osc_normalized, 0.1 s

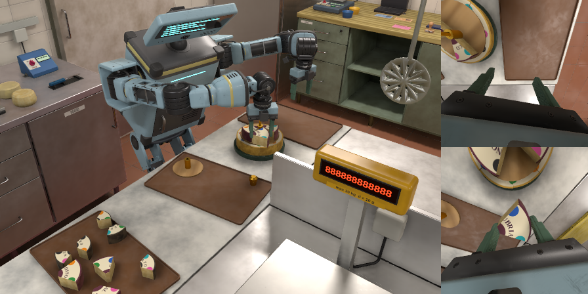R 507 84 164, 0 0 -100, 53 85 0, 64. L 427 384 212, 0 0 -100, 1 100 0, 81. Base. Camera 1514 -895 1003, -66 52 -54, 62 79 -1

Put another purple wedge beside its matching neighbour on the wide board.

[0.000, 0.000, 0.000, 0.000, 0.000, 0.000, -0.08, 0.000, 0.000, 0.000, 0.000, 0.000, 0.000, -0.48, -0.006, -0.006, 0.021]
